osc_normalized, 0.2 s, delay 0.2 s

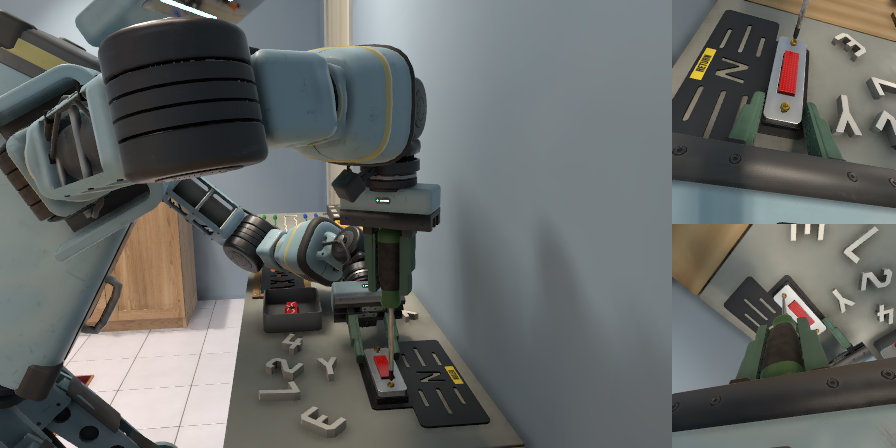R 442 -318 163, 2 1 -100, -80 60 -1, 29. L 458 -214 20, -10 -86 -50, -99 12 -1, 42. Base. Camera 235 -927 381, 22 95 -22, 97 -23 -1

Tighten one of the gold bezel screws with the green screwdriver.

[0.006, -0.001, -0.001, 0.002, 0.000, 0.637, 1.00, 0.000, 0.000, 0.000, 0.000, 0.000, 0.000, 0.45, 0.000, 0.000, 0.000]
